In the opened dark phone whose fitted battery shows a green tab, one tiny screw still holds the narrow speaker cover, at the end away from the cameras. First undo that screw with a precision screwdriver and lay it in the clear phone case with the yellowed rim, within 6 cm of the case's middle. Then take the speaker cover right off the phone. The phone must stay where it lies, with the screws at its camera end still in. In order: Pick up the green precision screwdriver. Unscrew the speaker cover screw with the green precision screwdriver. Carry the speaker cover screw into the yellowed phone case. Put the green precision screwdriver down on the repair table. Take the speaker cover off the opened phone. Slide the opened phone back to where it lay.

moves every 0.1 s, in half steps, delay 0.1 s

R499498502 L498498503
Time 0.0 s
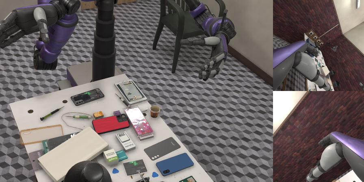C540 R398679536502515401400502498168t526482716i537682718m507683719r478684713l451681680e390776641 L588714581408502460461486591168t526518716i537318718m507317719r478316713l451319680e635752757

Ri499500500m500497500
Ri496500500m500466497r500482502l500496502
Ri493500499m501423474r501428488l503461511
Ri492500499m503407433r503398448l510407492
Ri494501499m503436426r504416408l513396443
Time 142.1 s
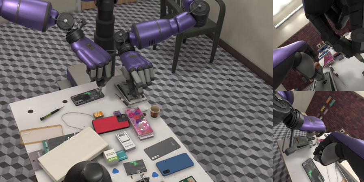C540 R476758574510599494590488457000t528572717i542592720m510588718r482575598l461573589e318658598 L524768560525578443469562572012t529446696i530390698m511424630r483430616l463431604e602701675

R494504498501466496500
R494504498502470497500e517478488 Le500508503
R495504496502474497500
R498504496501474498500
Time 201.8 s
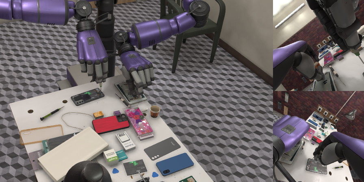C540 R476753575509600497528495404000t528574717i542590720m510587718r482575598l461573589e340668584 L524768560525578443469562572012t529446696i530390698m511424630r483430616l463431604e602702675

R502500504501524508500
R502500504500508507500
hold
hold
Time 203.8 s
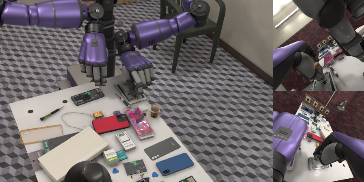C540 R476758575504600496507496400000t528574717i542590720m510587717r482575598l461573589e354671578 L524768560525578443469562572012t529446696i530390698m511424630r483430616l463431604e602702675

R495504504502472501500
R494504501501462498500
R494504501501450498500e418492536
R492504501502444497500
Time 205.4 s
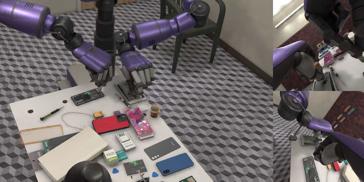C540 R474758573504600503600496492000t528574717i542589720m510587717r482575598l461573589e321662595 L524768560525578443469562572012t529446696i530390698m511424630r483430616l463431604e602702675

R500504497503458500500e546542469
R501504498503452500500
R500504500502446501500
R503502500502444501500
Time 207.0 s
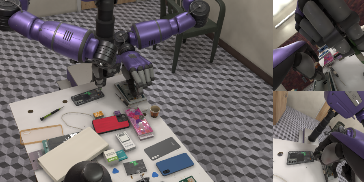C540 R476759572497600505495494600000t528574717i542590720m510587717r482575598l461573589e377669573 L524768560525578443468562572012t529446696i530390698m511424630r483430616l463431604e602702675

R502498504498458503500
R502500504498470503500
R502498504499480504500
R500498503499490504500
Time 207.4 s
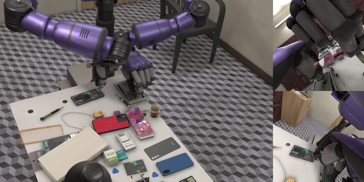C540 R477759572495600503462495592000t528574717i542590720m510587717r482575598l461573589e389669571 L524768560525578443469562572012t529446696i530390698m511424630r483430616l463431604e602702675

hold
R499494502
R499490502e523498500
R499486502
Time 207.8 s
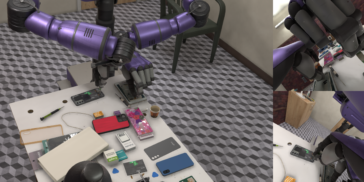C540 R477759572494600503460495591000t528574717i542590720m510587717r482575598l461573589e390669571 L524768560525578443469562572012t529446696i530390698m511424630r483430616l463431604e602702675

R499486502
R499490502
R499496502500502500500
R499496502500516500500
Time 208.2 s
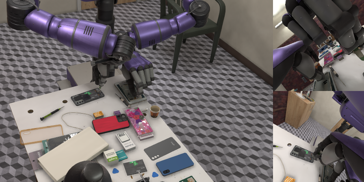C540 R477756572494600503460495591000t528574717i542590720m510587717r482575598l461573589e390667571 L524768560525578443469562572012t529446696i530390698m511424630r483430616l463431604e602702675

R497496500500532500500
R494496501501548498500e465512504
R493494500500564497500e437524508
R490492500500582497500
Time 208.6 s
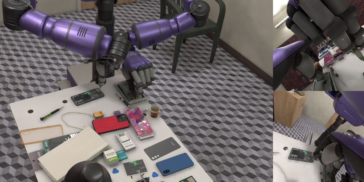C540 R477756572493600503482495598000t528574717i542590720m510587717r482575598l461573589e384667572 L524768560525578443469562572012t529446696i530390698m511424630r483430616l463431604e602702675

R489492502501594496500e383518523
R489492502502598494500e370508533
R489490504502596491500e369506542
R488490506502590491500e381504546
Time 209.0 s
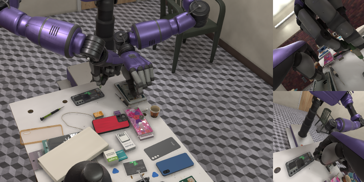C540 R475755572495600505556498583000t528574717i542590720m510587717r482575598l461573589e350668579 L524768560525578443469562572012t529446696i530390698m511424630r483430616l463431604e602702675

R490492507500584493500e391502549
R494492505499574492500e415502544
R494492508499560492500e435500537
R494494508499552492500e450496530
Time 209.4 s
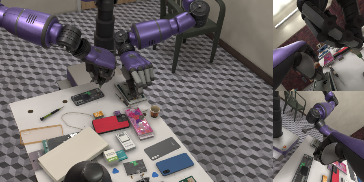C540 R474754572500600505594498535000t528574717i542590720m510587717r482575598l461573589e329665590 L524768560525578443469562572012t529446696i530390698m511424630r483430616l463431604e602702675

R497496508499550494500
R497496508500548497500
R498494509498544496500
R500494510498542496500
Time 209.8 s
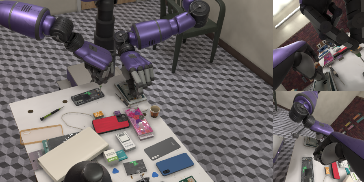C540 R474754573503600505600497501000t528574717i542590720m510587717r482575598l461573589e322664595 L524768560525578443469562572012t529446696i530390698m511424630r483430616l463431604e602702675

R498498509498542499500
R498500509498542499500
R500498510498542499500
R501498508497542500500
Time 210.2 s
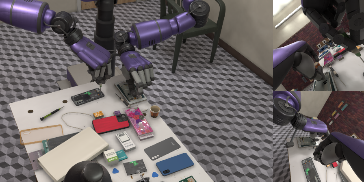C540 R474753574506600503593496463000t528574717i542590720m510587717r482575598l461573589e317664599 L524768560525578443468562572012t529446696i530390698m511424630r483430616l463431604e602702675

R501498508499542502500
R502498507499542502500
R502500507498548503500
R504500508498554503500
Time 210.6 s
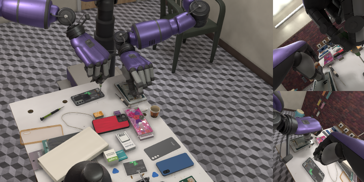C540 R474753574507600500574495433000t528574717i542590720m510587717r482575598l461573589e321666595 L524768560525578443469562572012t529446696i530390698m511424630r483430616l463431604e602702675

R507498508499556504500
R505498506499558504500e611506435
R507500508499562504500e629504431
R506500505500558507500
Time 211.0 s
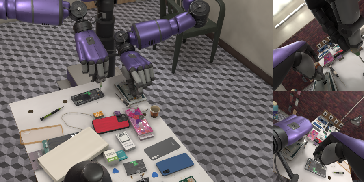C540 R475753575508600498542494409000t528574717i542590720m510587717r482575598l461573589e333668588 L524768560525578443469562572012t529446696i530390698m511424630r483430616l463431604e602702675

R506502505500544510500
R505500504500528510500
R502498504500512507500
hold
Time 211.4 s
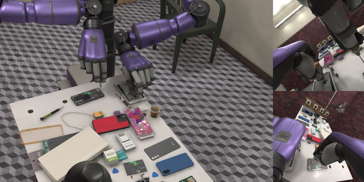C540 R476753575506600495506495400000t528574717i542590720m510587717r482575598l461573589e354670578 L524768560525578443468562572012t529446696i530390698m511424630r483430616l463431604e602702675

hold
hold
hold
R500506503
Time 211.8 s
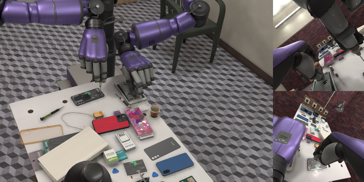C540 R476753575504600495507495400000t528574717i542590720m510587717r482575598l461573589e355670578 L524768560525578443468562572012t529446696i530390698m511424630r483430616l463431604e602702675

R501514506
R501518506
R500518503
R499512502
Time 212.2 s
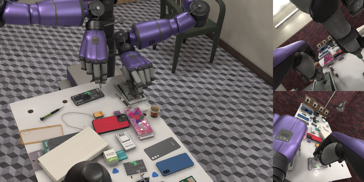C540 R476756576503600495507495400000t528574717i542590720m510587717r482575598l461573589e356672578 L524768560525578443469562572012t529446696i530390698m511424630r483430616l463431604e602702675

R499508502
R499504502
R499504502
R498504503
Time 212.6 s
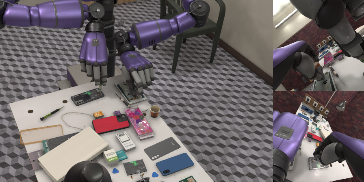C540 R476758576504600495507495400000t528574717i542590720m510587717r482575598l461573589e356673578 L524768560525578443469562572012t529446696i530390698m511424630r483430616l463431604e602702675

hold
R499506502
hold
hold
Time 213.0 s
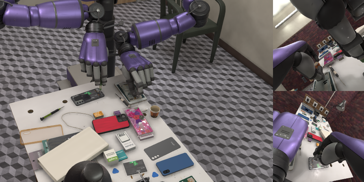C540 R476758576504600495507494400000t528574717i542589720m510587717r482575598l461573589e355673578 L524768560525578443469562572012t529446696i530390698m511424630r483430616l463431604e602702675

R498504503500492500500
R498504503500482500500e474494508
R496504502501470498500
R493504502503462500500
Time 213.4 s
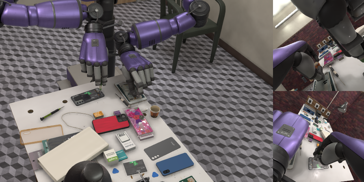C540 R476758576504600495517494402000t528574717i542589720m510587717r482575598l461573589e349672580 L524768560525578443469562572012t529446696i530390698m511424630r483430616l463431604e602702675

R492504501501452498500
R492504501501444496500
R490504500502440494500e409488552
R488504499502440494500
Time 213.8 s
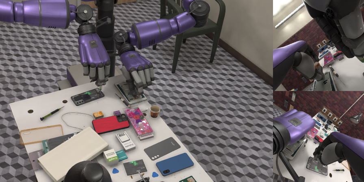C540 R476758576503600497548496412000t528574717i542589720m510587717r482575598l461573589e336670586 L524768560525578443469562572012t529446696i530390698m511424630r483430616l463431604e602702675

R491504498502444494500
R492504497502448494500
R494504495502454494500
R492504497502458494500
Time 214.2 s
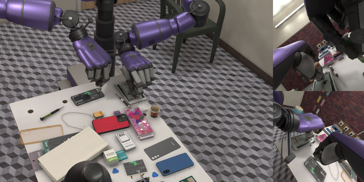C540 R474758575504600500584497446000t528574717i542589720m510587717r482575598l461573589e320665596 L524768560525578443469562572012t529446696i530390698m511424630r483430616l463431604e602702675

R494504498502458494500e500486500
R495504496501460496500
R496504495501462496500
R498504496502462497500
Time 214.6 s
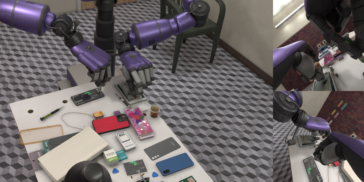C540 R474758574505600502596495473000t528574717i542589720m510586717r482575598l461573589e318663598 L524768560525578443469562572012t529446696i530390698m511424630r483430616l463431604e602702675

R498504496503462500500e536492472
R500504497503462500500
R501504498502460501500e549504464
R500504497502456501500
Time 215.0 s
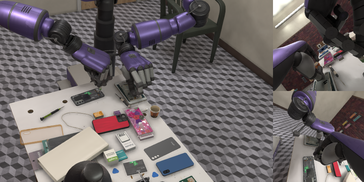C540 R474758573505600504600494508000t528574717i542589720m510586717r482575598l461573589e323662594 L524768560525578443468562572012t529446696i530390698m511424630r483430616l463431604e602702675

R501504498502452501500
R503504500502446501500e579518451
R504504498502442501500
R504504498502442501500
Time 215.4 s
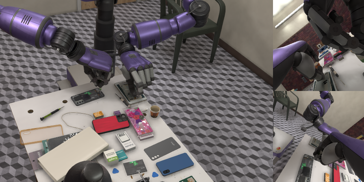C540 R474758572504600505588494546000t528574717i542589720m510586717r482575598l461573589e334665587 L524768560525578443469562572012t529446696i530390698m511424630r483430616l463431604e602702675

R506504499502442504500e609514447
R506504499500440503500
R507504500499440504500e623510452
R506504502499440504500
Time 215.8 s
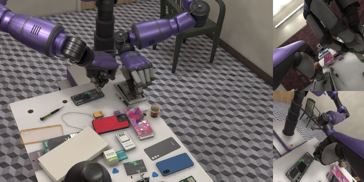C540 R475758571503600507558492581000t528574717i542589720m510587717r482575598l461573589e351667579 L524768560525578443468562572012t529446696i530390698m511424630r483430616l463431604e602702675

R506504502499440504500
R506504502498440506500e630506467
R506500502498440506500
R508498503498440506500e623500479
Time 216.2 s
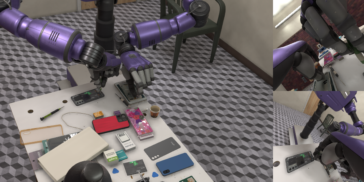C540 R476759571501600508522492597000t528574717i542589720m510587717r482575598l461573589e366667575 L524768560525578443469562572012t529446696i530390698m511424630r483430616l463431604e602702675

R508500503498440506500e622500484
R508498503496446505500e606500489
R505498506496456505500e590504493
R502500507496466505500e572504497
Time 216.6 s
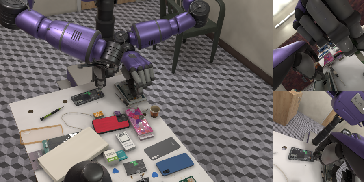C540 R477759571497600507478493597000t528574717i542589720m510587717r482575598l461573589e384666572 L524768560525578443468562572012t529446696i530390698m511424630r483430616l463431604e602702675

R502498504498476503500
R500498503498486503500
hold
hold
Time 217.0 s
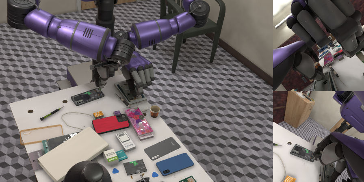C540 R477759571495600504459494591000t528574716i541588719m510587717r482575598l461573589e391665571 L524768560525578443469562572012t529446696i530390698m511424630r483430616l463431604e602702675

hold
Rt499504499i499497499m500499500
hold
R500496503t499504499
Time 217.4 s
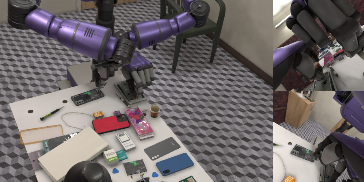C540 R477759571494600504459494591000t528575716i541587719m510587718r482575598l461573589e391665571 L524768560525578443469562572012t529446696i530390698m511424630r483430616l463431604e602702675

R500492503
R499488502i499497499m500498499
R499488502
R499490502t500505498
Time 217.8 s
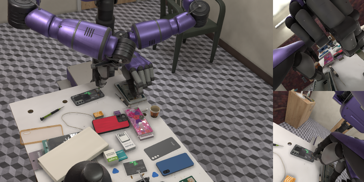C540 R477758571494600504459494591000t527575717i541587719m510587718r482575598l461573589e391665571 L524768560525578443469562572012t529446696i530390698m511424630r483430616l463431604e602702675

R499492502
R497494500500508500500
R494496501500522500500
R493496500501540498500t500506498m500497499e473510502
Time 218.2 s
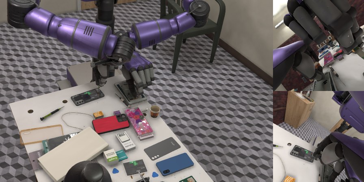C540 R477756571494600504462494592000t528575716i541587719m510587718r482575598l461573589e390664571 L524768560525578443468562572012t529446696i530390698m511424630r483430616l463431604e602702675

R491494498500558497500t500507498i499496499
R488492499500574497500e424510508
R486492502500586497500e398510516
R484490501499594494500i499497498m500496498e371510529
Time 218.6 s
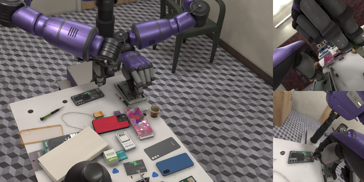C540 R476756571495600505511496599000t528576716i541586719m510588718r482575598l461573589e369664574 L524768560525578443469562572012t529446696i530390698m511424630r483430616l463431604e602702675

R485490504499596492500e364506538
R487490508499592492500e375506544
R490490507499584492500e391506546
R491490508499576492500e409500545
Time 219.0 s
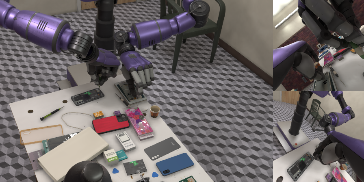C540 R473754571497600504574500568000t528576716i541586718m511588718r482575598l461573589e340661584 L524768560525578443469562572012t529446696i530390698m511424630r483430616l463431604e602702675

R493494510500566493500e433500537
R496492509500554493500e451498529
R496496509499548494500
R497496508498548496500
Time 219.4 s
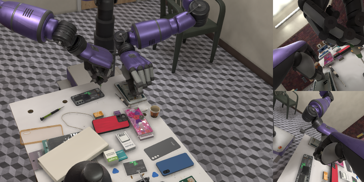C540 R473754572500600504596499529000t527576716i541586718m511588718r482575598l461573589e328659591 L524768560525578443469562572012t529446696i530390698m511424630r483430616l463431604e602701675

R498494509497546498500
R500494510498542499500
R502496511498540499500
R501496508498540499500
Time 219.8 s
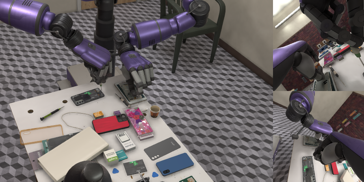C540 R473753573502600503599499489000t527576716i541586718m511588718r482575598l461573589e319658597 L524768560525578443468562572012t529446696i530390698m511424630r483430616l463431604e602702675

R500496510498540499500e509516492 Le502506501
R503498510497542500500e518524486
R504500508499546502500e530520477
R504498508499546502500
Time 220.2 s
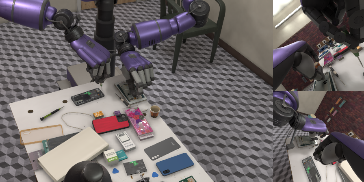C540 R473753575503600501590498456000t527576716i541586718m511588718r482575598l461573589e319661597 L524768560525578443469562572012t529446696i530390698m511424630r483430616l463431604e602702675

R504498508498546503500
R507498508499550504500
R507500508499556504500
R508500506499560504500e601500438
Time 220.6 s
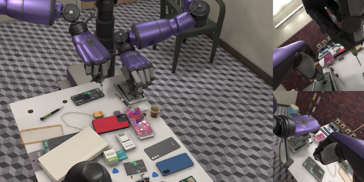C540 R474752575504600501569498428000t527576716i541586718m511588718r482575598l461573589e324663593 L524768560525578443469562572012t529446696i530390698m511424630r483430616l463431604e602702675

R508498506501562506500e623498435
R509498504501562508500e632498434
R509502504500552510500e627502443
R508502503500540510500e607504457
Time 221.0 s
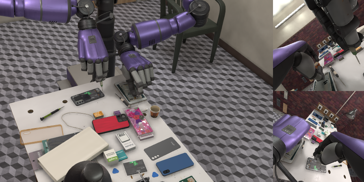C540 R475752576505600500527498404000t527576716i541586718m511588718r482575598l461573589e343663582 L524767560525578443469562572012t529446696i530390698m511424630r483430616l463431604e602702675

R505498504500522507500e569500474
R502498504501506506500
hold
hold
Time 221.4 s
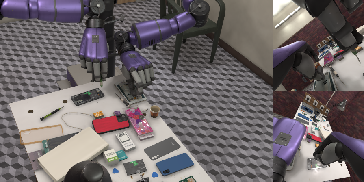C540 R476752576502600499507499400000t527576716i541586718m511588718r482575598l461573589e356663578 L524768560525578443469562572012t529446696i530390698m511424630r483430616l463431604e602702675

R498486503 L504476511t500499500i500501500
R498470503 L512452521t500498499i500502499m500500499r500500499
R500458500501498498500 L517428530t500500499i499500500m499500500r499500500e537466507
R504456495502494497500 L519416534500500503500t500499500i500501500r499500500e541458508
